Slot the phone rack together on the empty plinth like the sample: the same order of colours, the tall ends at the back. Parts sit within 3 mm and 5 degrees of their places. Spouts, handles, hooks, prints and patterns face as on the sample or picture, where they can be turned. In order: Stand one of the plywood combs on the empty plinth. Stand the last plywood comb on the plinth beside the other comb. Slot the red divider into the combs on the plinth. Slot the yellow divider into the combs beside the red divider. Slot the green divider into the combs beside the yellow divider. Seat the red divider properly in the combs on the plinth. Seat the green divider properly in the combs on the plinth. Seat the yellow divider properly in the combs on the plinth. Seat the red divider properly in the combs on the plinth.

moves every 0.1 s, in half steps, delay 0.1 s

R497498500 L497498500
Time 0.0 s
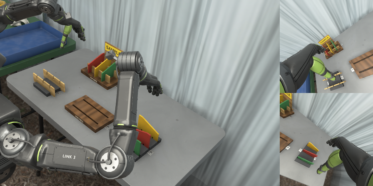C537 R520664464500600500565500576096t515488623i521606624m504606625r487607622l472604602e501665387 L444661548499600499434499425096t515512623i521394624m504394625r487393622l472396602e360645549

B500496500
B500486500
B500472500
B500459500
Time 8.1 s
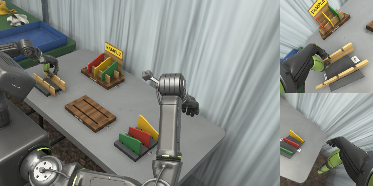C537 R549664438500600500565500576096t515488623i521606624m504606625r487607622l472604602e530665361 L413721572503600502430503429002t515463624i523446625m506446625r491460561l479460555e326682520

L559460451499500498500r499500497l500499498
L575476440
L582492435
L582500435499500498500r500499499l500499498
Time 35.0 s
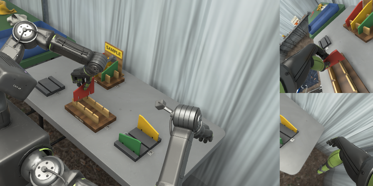C537 R560677420500600500566500576096t515488623i521606624m504606625r487607622l472604602e525675345 L459706527496600504573506432000t515462624i524447625m505446625r490457556l478458551e406640514

L496506498502496503500i496512495
L496508498
L495506496498500501500
L492504496
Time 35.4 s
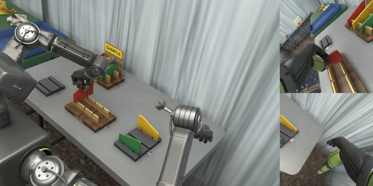C537 R560677420500600500566500576096t515488623i521606624m504606625r487607622l472604602e525675345 L459708526494600505574508433001t514462624i522447625m505446625r490457556l478458551e407641514

L491502494497500502500
L494504495497500502500
L496510498497500502500
L496514498497500502500
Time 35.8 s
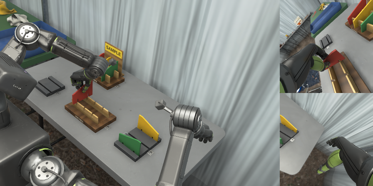C537 R560676420500600500565500576096t515488623i521606624m504606625r487607622l472604602e525675345 L458709526493600503574508433000t514462624i522447625m505446625r490457556l478458551e407641515

hold
hold
L497506500
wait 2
L499512498502500499500
L499518498
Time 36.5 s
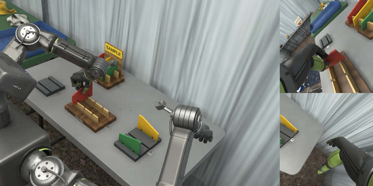C537 R560676420500600500566500576096t515488623i521606624m504606625r487607622l472604602e525675345 L458710525492600503574508433000t514462624i522447625m505446625r490457556l478458551e408642515

L497520500500500497500
L497522500
L497524500
L498524501498500501500
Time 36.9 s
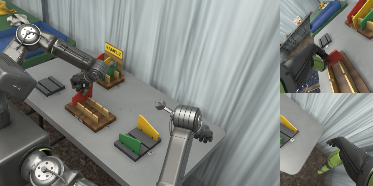C537 R560676420501600500565500576096t515488623i521606624m504606625r487607622l472604602e525675345 L458713525494600504574507433000t514462624i522447625m505446625r490457556l478458551e408643516

L498524501
L497522500t502479491i499511495
L497522500
L497520500e509504499
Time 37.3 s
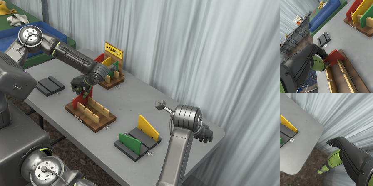C537 R560677420500600500565500576096t515488623i521606624m504606625r487607622l472604602e525675345 L458717526493600503574507433000t514462624i523447625m505446625r490457556l478458551e409646517

hold
hold
hold
hold
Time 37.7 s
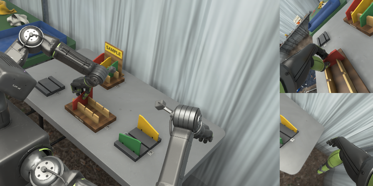C537 R560676420500600500566500576096t515488623i521606624m504606625r487607622l472604602e525675345 L458718525493600503574507433000t514462624i524447625m505446625r490457556l478458551e409645516

L498506501t501489497i498506498m500505498
L498502501t500499500i500501500m500501500
Lt500502500i500498500m500498500
Lt500504500i500496500m500496500
Lt501509500i500491500m500490500r500501502l500501501
L497494500t501509500i500490500m500490500r500503503l500502505
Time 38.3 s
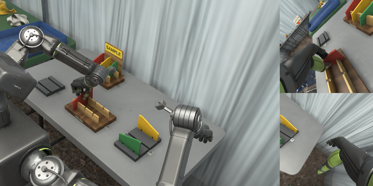C537 R560677420500600500565500576096t515488623i521606624m504606625r487607622l472604602e525675345 L458719526493600503574507433008t514466624i524443625m505443625r490457556l478458551e409645516

L497484500t501504500m501494500r500501505l500501504
L497474500m501498500r500501503l501502504
L497454500r500500502l501501504
L502436499r500500502l501501504
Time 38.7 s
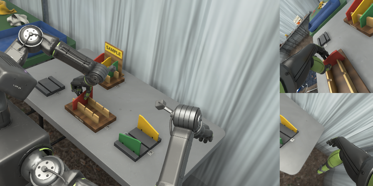C537 R560676420500600500565500576096t515488623i521606624m504606625r487607622l472604602e525675345 L458713525493600503574507433022t515472624i524435625m506435625r490459561l479461557e408643515

L518430490502510499500r500500502
L535438480500524500500r500500502
L549460473500532500500r500500502
L557482470500536497500r500500502e531490471
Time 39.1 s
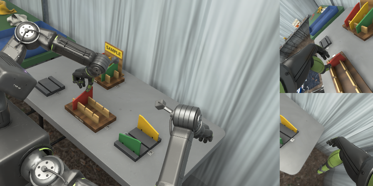C537 R560676420501600500565500576096t515488623i521606624m504606625r487607622l472604602e525675345 L463701523493600504566507425022t515471624i524434625m506435625r490459563l479461559e410638511

L559496469500536497500r500500502
L559500469499538498500
L559502469499538498500
L559502469499536498500
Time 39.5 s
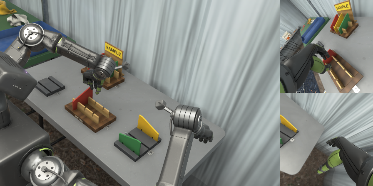C537 R560677420500600500566500576096t515488623i521606624m504606625r487607622l472604602e525675345 L479701515496600505539506408022t515471624i524434625m506435625r490459565l479461559e417638506

L559502469499536498500r500501501
L560502470500538497500
L560502470500538497500e528518488
L559502469499538498500e528532498
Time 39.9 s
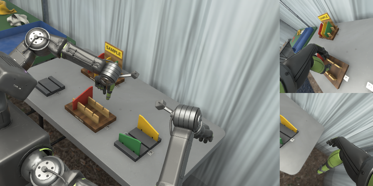C537 R560676420500600500566500576096t515488623i521606624m504606625r487607622l472604602e525675345 L492702508498600505512506401022t515471624i524434625m506435625r490460566l479461559e423641502

L559502469499538498500e530544504
L559502469499536498500e531548503
L559502469499536498500e530548498
L559502469500538497500e530546494
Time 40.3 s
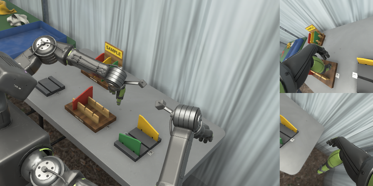C537 R560676420501600500565500576096t515488623i521606624m504606625r487607622l472604602e525675345 L504703502499600504488504401022t515471624i524434625m506435625r490460566l479461559e429651503

L560502470500538497500e531542488
L558502471499536498500
L557502470499536498500
L559504469499538498500
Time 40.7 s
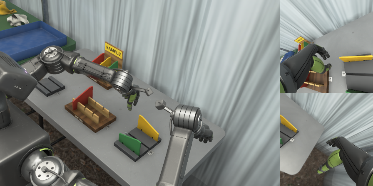C537 R560676420501600500565500576096t515488623i521606624m504606625r487607622l472604602e525675345 L518704495500600504461504408022t515471624i524434625m506435625r490460566l479461559e435658499

L559506469499538498500
L555510471499536498500
L546516475499530498500
L535522480499522498500
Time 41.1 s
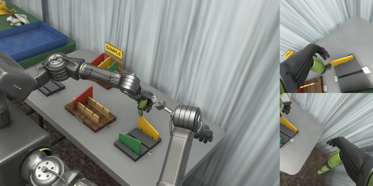C537 R560677420500600500566500576096t515488623i521606624m504606625r487607622l472604602e525675345 L530706488501600503437503422022t515471624i524434625m506435625r490460566l479461559e440663493

L521522488499514498500
L508520494
L499512498502502499500
L497502500
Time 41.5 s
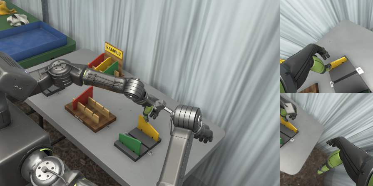C537 R560677420500600500566500576096t515488623i521606624m504606625r487607622l472604602e525675345 L535711486502600502430503428022t515471624i524434625m506435625r490460566l479461559e442666492

hold
hold
L497508500
L497520500
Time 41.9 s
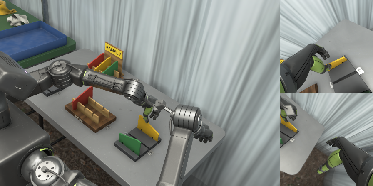C537 R560676420500600500565500576096t515488623i521606624m504606625r487607622l472604602e525675345 L535712486502600503430503429022t515471624i524434625m506435625r490460566l479461559e442666492

L496536501
L496544501t500496500i500504500m500504500
L497538500t500495499i499502499m500502499r500500499
L497526500499500498500t500497500i500503500m500503500r500499500
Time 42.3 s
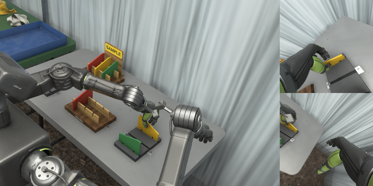C537 R560677420500600500566500576096t515488623i521606624m504606625r487607622l472604602e525675345 L535720486502600503430503428016t515468624i524437625m506437625r490460566l479461559e442671493

L496512498t500495499i499503499m500503499r500500499l500499500
Lt500500501i500502501m500501501r499500500
Lt500497499i500501499m500502499r500500499
Lt500499501i500502501m500503501r500500501
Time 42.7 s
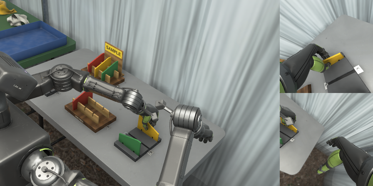C537 R560676420500600500565500576096t515488623i521606624m504606625r487607622l472604602e525675345 L535722486502600502430503428011t515465624i523440625m506440625r490460566l479461559e442672494

Lt500497500i500504500m500504500
Lm500504501
Lt500496500i500505500m500505500
Li500504500m500505500
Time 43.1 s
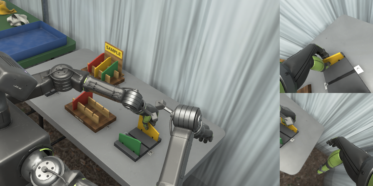C537 R560677420500600500566500576096t515488623i521606624m504606625r487607622l472604602e525675345 L535722486502600502430503428005t515463624i524443625m506444626r490460567l479461559e442672494

Lt500501500i500505500m500501499
Lt500496498i500502499m500503498r500500499
Lt501486495i499505498m500506497r500500497l500500498
Lt502477491i498508496m499509495
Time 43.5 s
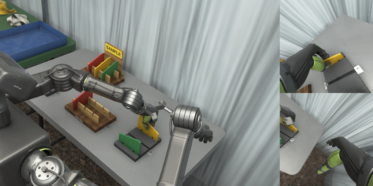C537 R560677420500600500566500576096t515488623i521606624m504606625r487607622l472604602e525675345 L535722486502600502430503428002t515463624i524446625m506446625r490460565l479460559e442672494

Lt502477491i498510496m499510495r500500497l501500497
L497496500m499511495r500500497
L498486501r500500497l501499498
L497474502i497510496r500500497l500500498
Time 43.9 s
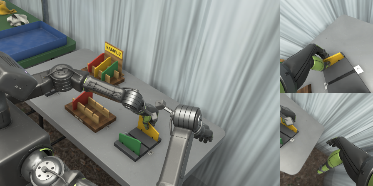C537 R560677420500600500565500576096t515488623i521606624m504606625r487607622l472604602e525675345 L535721486502600502430503428001t515462624i524446625m506446625r490460562l479460556e442671494

L492454503500504500500t502479491r500500497l500500498
L485440506500508500500
L468442513500520500500r500499497l500499498
L451456520500530500500
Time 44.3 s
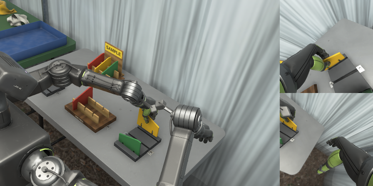C537 R560677420500600500565500576096t515488623i521606624m504606625r487607622l472604602e525675345 L532711487502600502425503434000t515461624i523446625m506446625r490460558l479460553e438666499

L442470526500536500500
L442482526498538501500r500499499l500499499
L442488526498538501500
L442490526500538500500
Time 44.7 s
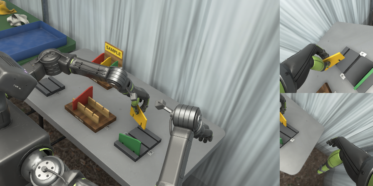C537 R560676420500600500565500576096t515488623i521606624m504606625r487607622l472604602e525675345 L518706494503600501408503461000t515461624i523446625m506446625r490459557l478458552e425666514

L442490526500538500500r499499499l500500499
L442492526500538500500
L444492527500538500500
L444490527498538501500
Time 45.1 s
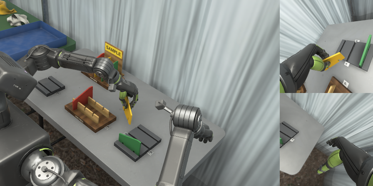C537 R560676420500600500565500576096t515488623i521606624m504606625r487607622l472604602e525675345 L508705499503600501401503485000t515461624i523446625m506446625r490458556l478458551e411669525

L444490525498538501500
L442492526500538500500e447514525
L442492526500538500500e449512521
L442490526500538500500
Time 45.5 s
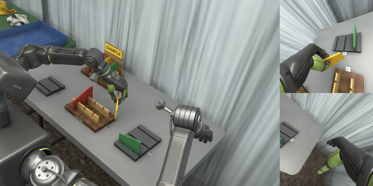C537 R560677420500600500565500576096t515488623i521606624m504606625r487607622l472604602e525675345 L496703505503600499401504513000t515461624i523446625m506446625r490458556l478458551e399673531

L444492527501538502500
L444492527501538502500
L444492527500538500500
L444492527500538500500
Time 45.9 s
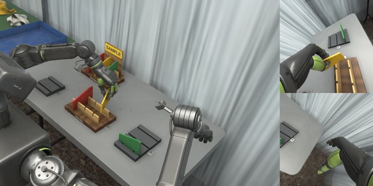C537 R560677420500600500565500576096t515488623i521606624m504606625r487607622l472604602e525675345 L484702511503600499409504541000t515461624i523446625m506446625r490458556l478458551e390677534

L444494525500538500500
L446498524500536500500
L453506523501532502500
L459512519501526502500
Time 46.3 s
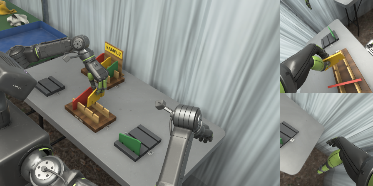C537 R560676420500600500565500576096t515488623i521606624m504606625r487607622l472604602e525675345 L473702516503600498423504564000t515461624i523446625m506446625r490458556l478458551e384680535

R497498500 L474516511498518501500
L486516505
L494510502501502502500
hold
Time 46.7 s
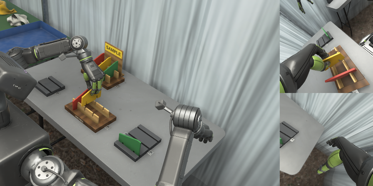C537 R560677420500600500566500576096t515488623i521606624m504606625r487607622l472604602e525675345 L470705518502600497428503570000t515461624i523446625m506446625r490458556l478458551e383683535

hold
L497500500498502497500
L497504500495504493500
L496506501495504493500e488508501
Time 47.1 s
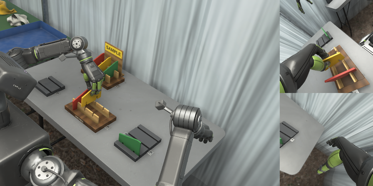C537 R560677420500600500566500576096t515488623i521606624m504606625r487607622l472604602e525675345 L470706518504600496430506571000t515461624i523446625m506446625r490458556l478458551e382684535

L496506498495502493500
L496508498497502495500
L496508498
L495504496
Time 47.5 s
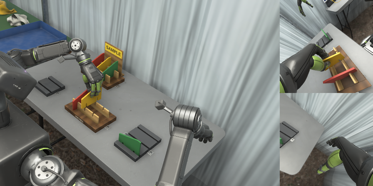C537 R560677420500600500565500576096t515488623i521606624m504606625r487607622l472604602e525675345 L470708518507600493431510572000t515461624i523446625m506446625r490458556l478458551e381686535

L494504495498500501500
L492504496497500502500
L492504496497500502500
L493508497498500504500t501480492m500511494r500499500
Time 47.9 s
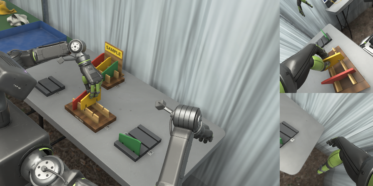C537 R560677420500600500566500576096t515488623i521606624m504606625r487607622l472604602e525675345 L469709517506599492431510572000t515461624i523445625m506447625r490458556l478458551e380686535

L496514498
L497512500498500501500
hold
hold
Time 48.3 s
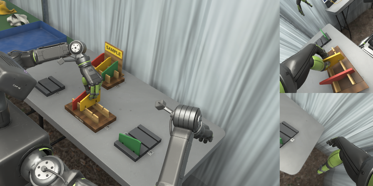C537 R560677420500600500566500576096t515488623i521606624m504606625r487607622l472604602e525675345 L469710516505599491431510571000t515462624i523446625m507447625r490457556l478458551e380687535

L497510500503500498500
L496516498505498497500
L496520498
L497522500
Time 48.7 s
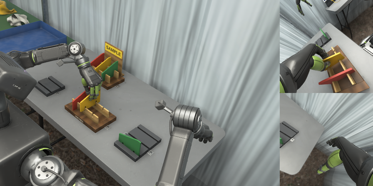C537 R560677420500600500565500576096t515488623i521606624m504606625r487607622l472604602e525675345 L469712516507600493430510571000t515462624i523446625m507447625r490457556l478458551e379688535

L497524500
L496524501498500501500
L496522501
L498522501
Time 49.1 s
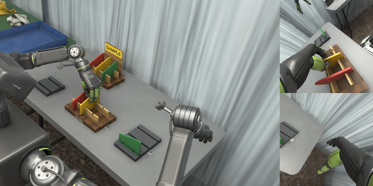C537 R560677420500600500565500576096t515488623i521606624m504606625r487607622l472604602e525675345 L468716516506599492430510571000t515462624i523446625m507447625r490457556l478458551e378690535

L498522501
L498518501
L498512501
L498512501
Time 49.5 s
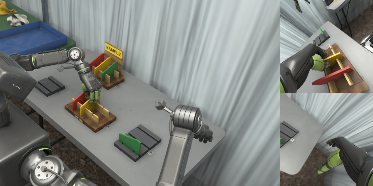C537 R560676420501600500565500576096t515488623i521606624m504606625r487607622l472604602e525675345 L469718516507599492430510571000t515462624i523446625m507447625r490457556l478458551e378691535

Lt502480492
hold
Lt502485494i498508497m498508496
L497506500t500495499i499503499m499503499
L497502500t500501500i500499500m500499500
L498500501t500503500i500497500m501497500
Lt500504500i500495500m501495500
Lt500510500i500489500m500488500r500502504l501501504
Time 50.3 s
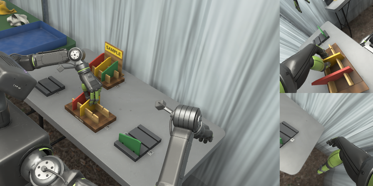C537 R560677420500600500566500576096t515488623i521606624m504606625r487607622l472604602e525675345 L469719516506600492430510571006t515465624i523444625m507444625r490457556l478458551e378691535

L497494500t500507500i500492500m500491500r500501504l500501503
L497486500t500504500m499495500r500502507l501502506e501486502
L497474500l500501503
L497454500r500501505l500500503
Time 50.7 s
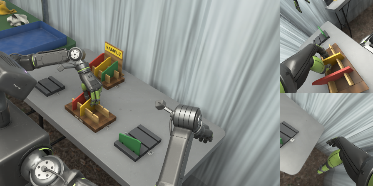C537 R560677420500600500566500576096t515488623i521606624m504606625r487607622l472604602e525675345 L469717516506600492430510571022t515472624i523435625m507435625r490459562l478460556e378689535

L500436497r500500502l500500502
L510434486500490500500r500500502
L520442473501476502500l501500501
L529460465501468502500l501500501
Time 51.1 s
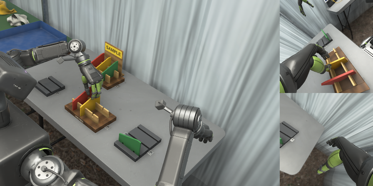C537 R560677420500600500566500576096t515488623i521606624m504606625r487607622l472604602e525675345 L470705514506600493426509567022t515472624i523435625m506435625r490460566l478461558e381683535

L533480460500466500500
L533492457500464500500e510472498
L533498457502462499500e515472497
L533500457502462499500e525474494
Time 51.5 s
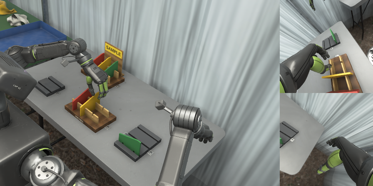C537 R560677420500600500565500576096t515488623i521606624m504606625r487607622l472604602e525675345 L478701506506600495411508545022t515472624i523435625m506435625r490460566l479461559e384677535

L533500457500464500500e531474493
L534502459498464501500e539474490
L536502457500464500500e542472487
L534502459500464500500
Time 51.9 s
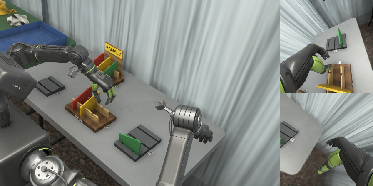C537 R560677420500600500566500576096t515488623i521606624m504606625r487607622l472604602e525675345 L486701496506600498402507520022t515472624i523435625m506435625r490460566l479461559e392672532

L534502459500462500500
L533500457500462500500
L533500457500462500500
L534500459498462501500
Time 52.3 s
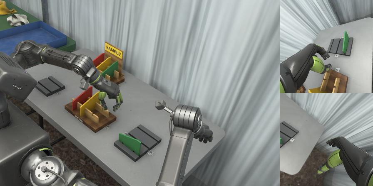C537 R560677420500600500566500576096t515488623i521606624m504606625r487607622l472604602e525675345 L494702487506600500401506492022t515472624i523435625m506435625r490460566l479461559e404666527

L534502459498464501500
L536502457500464500500e567472453
L534502459500462500500e568472447
L534502459500462500500e567478443
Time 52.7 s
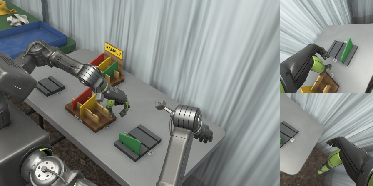C537 R560676420501600500565500576096t515488623i521606624m504606625r487607622l472604602e525675345 L503703477504600501408505461022t515472624i523435625m506435625r490460566l479461559e418661518

L534502459500464500500
L534506459498464501500
L533510460498466501500
L529518465500470503500
